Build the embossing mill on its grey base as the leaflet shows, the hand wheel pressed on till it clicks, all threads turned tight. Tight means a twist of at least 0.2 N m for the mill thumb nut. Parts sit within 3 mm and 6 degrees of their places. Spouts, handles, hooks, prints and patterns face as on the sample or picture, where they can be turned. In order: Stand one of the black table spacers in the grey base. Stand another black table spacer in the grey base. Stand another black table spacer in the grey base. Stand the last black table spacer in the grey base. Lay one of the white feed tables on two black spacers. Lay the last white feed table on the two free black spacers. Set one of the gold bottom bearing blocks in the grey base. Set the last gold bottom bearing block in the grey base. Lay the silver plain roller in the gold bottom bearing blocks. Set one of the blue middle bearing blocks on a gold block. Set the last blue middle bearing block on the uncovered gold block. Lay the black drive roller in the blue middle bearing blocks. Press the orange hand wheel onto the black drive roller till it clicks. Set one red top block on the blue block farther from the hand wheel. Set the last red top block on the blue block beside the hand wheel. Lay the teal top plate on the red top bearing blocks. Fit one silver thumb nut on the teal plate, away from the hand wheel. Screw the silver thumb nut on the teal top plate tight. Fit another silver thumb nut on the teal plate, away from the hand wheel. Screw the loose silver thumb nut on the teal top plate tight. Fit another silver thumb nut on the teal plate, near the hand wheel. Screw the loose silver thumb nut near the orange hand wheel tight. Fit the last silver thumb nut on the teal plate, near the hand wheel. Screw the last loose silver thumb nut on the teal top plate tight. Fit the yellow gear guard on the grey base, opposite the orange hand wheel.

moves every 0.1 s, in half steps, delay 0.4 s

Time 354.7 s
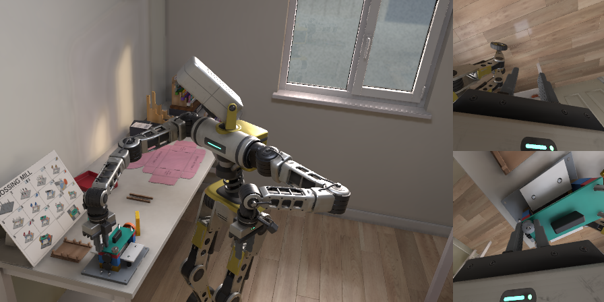C527 R403756532501600501558498581023e416689602 L527726499499600501430500429040e597680517

hold
hold
R500500500500498500511
hold
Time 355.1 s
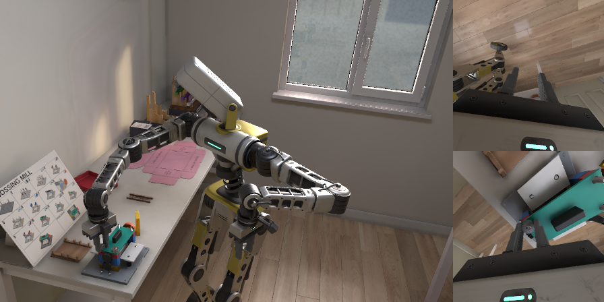C527 R403756532501600501560498580023e416690602 L527726499499600501430500429040e597680517

hold
hold
hold
hold
R500490500
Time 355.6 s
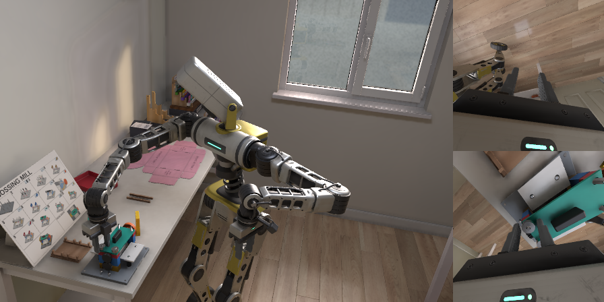C527 R403756532501600501559498581034e416690602 L527726499499600501430500429040e597680517

R500480502
R497466510
R496458520e476474524
R494458540500498500500e462472545
R492466562500496500510e450476563
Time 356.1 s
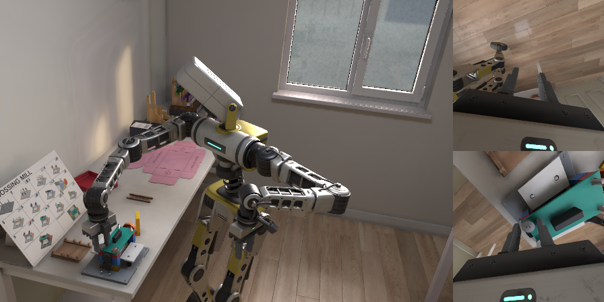C527 R403753533501600501559498581034e416689602 L527726499499600501430500429040e597680517

R488480581500496500500e446482585 Le500506500
R487490597500496498500
R486494603500494498500
R486498605500494500500
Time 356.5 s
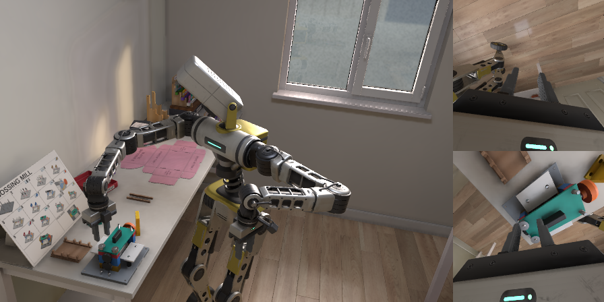C527 R402746539501600501558499581034e411685608 L527726499499600501430500429040e597680517

R486498605500494500500
R486496605502494498500
R486496605502496498500e492492600
R486498605502496500500e500490602
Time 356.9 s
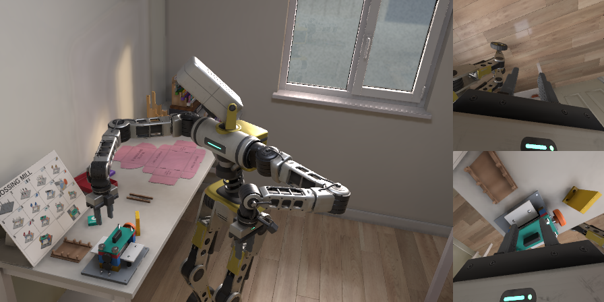C527 R399743563501600500554499584044e398682635 L527726499499600501430500429040e597680517

R486498605500494500500
R486496603500494500500
R486496603502494500500
R486496603502494498500
